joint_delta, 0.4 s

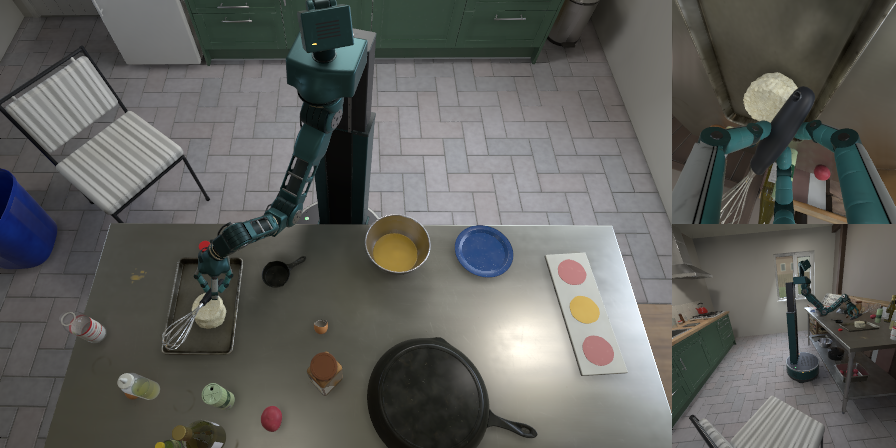R joints 15 38 97 -32 -96 -108, 627 -189 1005, 50 -1 -86, 2 100 0, 26, tips 0 -25 151, 17 10 150, -17 10 150. Torso joints 654. Base. Camera 956 339 2306, -45 -16 -88, -29 96 -2

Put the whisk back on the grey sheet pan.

R563539405453595263485t500513494i499493499m501492498 B500500500
